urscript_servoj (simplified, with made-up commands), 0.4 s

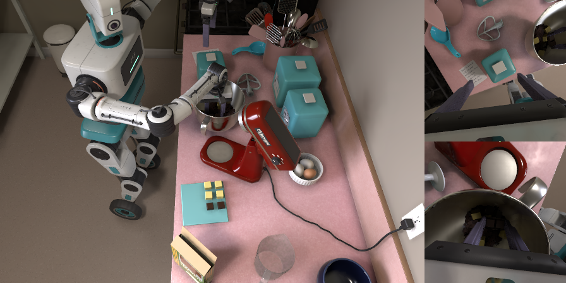R joints 96 12 -93 80 97 -89 140, 484 -12 79, 0 0 -100, -95 -32 0, 53. L joints 129 57 -98 104 117 -109 50, 390 288 268, 0 0 -100, 0 -100 0, 128. Torso joints 393. Base. Camera 634 -901 1186, -10 56 -82, 98 22 3
right: servoj([1.6824, 0.2035, -1.6310, 1.4018, 1.6881, -1.5504, 2.4436])
right: rq_move(149)
left: servoj([2.2473, 1.0000, -1.7029, 1.8155, 2.0436, -1.9016, 0.8735])
left: rq_move(0)
set_torso([0.393])
set_base([0.000, 0.000, 0.0000])

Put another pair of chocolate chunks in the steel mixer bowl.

right: servoj([1.6826, 0.2035, -1.6306, 1.4006, 1.6884, -1.5514, 2.4426])
right: rq_move(119)
